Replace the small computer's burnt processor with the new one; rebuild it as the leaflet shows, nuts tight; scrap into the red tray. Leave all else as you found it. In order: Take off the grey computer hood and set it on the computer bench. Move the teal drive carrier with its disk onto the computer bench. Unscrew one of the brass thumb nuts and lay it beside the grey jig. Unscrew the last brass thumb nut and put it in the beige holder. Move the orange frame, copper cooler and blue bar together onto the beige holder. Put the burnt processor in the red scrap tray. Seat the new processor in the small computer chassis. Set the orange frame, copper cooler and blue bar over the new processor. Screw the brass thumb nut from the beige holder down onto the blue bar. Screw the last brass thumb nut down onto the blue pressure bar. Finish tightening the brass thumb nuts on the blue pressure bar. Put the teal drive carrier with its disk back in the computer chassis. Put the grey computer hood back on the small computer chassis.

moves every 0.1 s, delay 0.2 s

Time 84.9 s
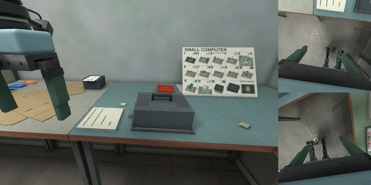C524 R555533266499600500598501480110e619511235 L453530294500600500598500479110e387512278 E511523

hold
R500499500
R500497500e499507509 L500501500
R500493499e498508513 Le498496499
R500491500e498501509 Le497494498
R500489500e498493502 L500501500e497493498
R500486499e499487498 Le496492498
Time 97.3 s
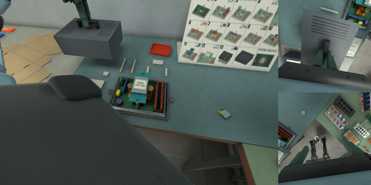C554 R575524243500600501573501431110e610506183 L452551367500600500483500401013e393531329 E543554

L489541512
L496540505
L499533501
L500523499
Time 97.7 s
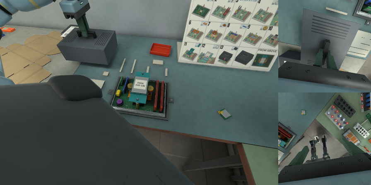C554 R576524243500600501573501431110e610506183 L442568377500600500483500401013e389536326 E543554

L501514499
L501507500
hold
L500501500
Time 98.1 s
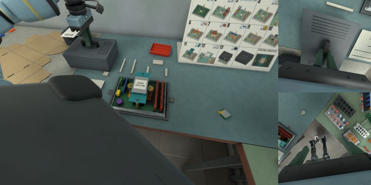C554 R576524243500600501573501431110e610506183 L442578377500600501483501401013e387538325 E543554

hold
hold
L500502500499500500523
hold
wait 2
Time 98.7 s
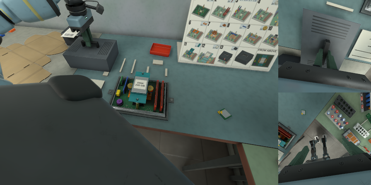C554 R576524243500600501573501431110e610506184 L442578377500600500483500401020e387538325 E543554

L500497500
L500492500
L502483498500499500500
L504474496500497500500
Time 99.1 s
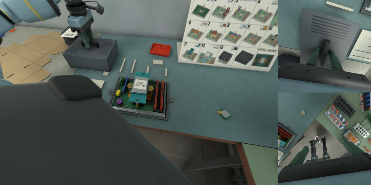C554 R576524243500600501573501431110e610506184 L442578377500600500483500401036e387538325 E543554

L512474487501491501538
L524484473500481501500
L533494463500475500500
L535499460500473500500
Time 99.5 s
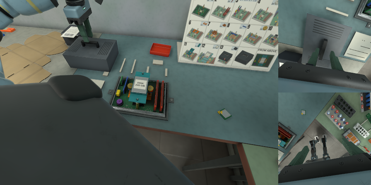C554 R576524243500600501573501431110e610506184 L444570375500600500487500401036e388537326 E543554

L535500459500472500500
L536500459500472500500
L537500459500472499500
L537500459499472499500
